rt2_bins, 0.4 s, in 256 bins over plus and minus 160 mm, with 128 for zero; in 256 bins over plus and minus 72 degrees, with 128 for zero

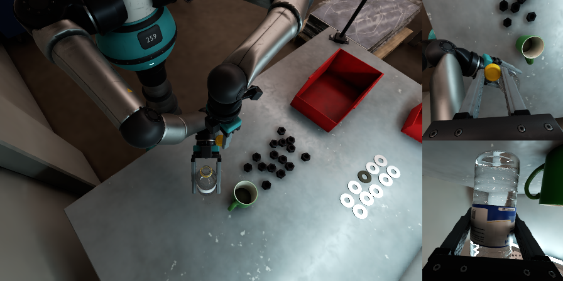R 441 -105 124, 73 -60 -34, 63 77 0, 63. L 383 -6 263, 1 0 -100, 100 -6 1, 30. Camera 553 -192 786, -32 28 -90, 64 77 2

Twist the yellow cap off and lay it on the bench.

0 114 142 124 127 128 143 85 96 178 79 128 128 119 255
